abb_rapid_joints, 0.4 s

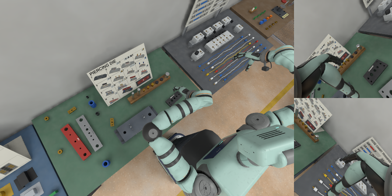R joints 61 134 -41 116 139 -68 31, 375 -443 1183, 0 0 -100, 100 0 0, 81, tips 13 -10 103, 20 89 104, 5 90 105. L joints 102 31 -63 109 110 -128 139, 446 -44 1085, 0 0 -100, -100 0 0, 81, tips 13 10 103, 20 -89 104, 5 -90 105. Torso joints 236. Base. Camera 354 356 1844, 24 -27 -93, -60 -80 8
T_ROB_R: MoveAbsJ [61.5,134.5,-41.3,115.8,139.0,-67.9,31.1], vmax, fine, tool0;
T_ROB_R: g_MoveTo 80.6;
T_ROB_R: Set_thumb [12.6,-10.3,103.3];
T_ROB_R: Set_index [19.9,88.9,104.3];
T_ROB_R: Set_middle [5.3,89.6,105.3];
T_ROB_L: MoveAbsJ [102.1,31.4,-63.2,108.9,109.8,-128.2,139.4], vmax, fine, tool0;
T_ROB_L: g_MoveTo 80.6;
T_ROB_L: Set_thumb [12.7,10.3,103.3];
T_ROB_L: Set_index [19.9,-88.9,104.3];
T_ROB_L: Set_middle [5.3,-89.6,105.2];
Set_torso [236.3];
Set_base [0.0,0.0,0.0];

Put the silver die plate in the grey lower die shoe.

T_ROB_R: MoveAbsJ [61.6,134.5,-41.4,115.8,139.1,-67.8,30.9], vmax, fine, tool0;
T_ROB_R: Set_index [20.0,88.9,104.3];
T_ROB_R: Set_middle [5.4,89.6,105.3];
T_ROB_L: MoveAbsJ [102.2,31.4,-63.3,108.8,109.8,-128.2,139.4], vmax, fine, tool0;
T_ROB_L: Set_index [19.4,-89.0,104.3];
T_ROB_L: Set_middle [4.9,-89.6,105.2];
Set_base [-2.6,-10.5,-0.1];
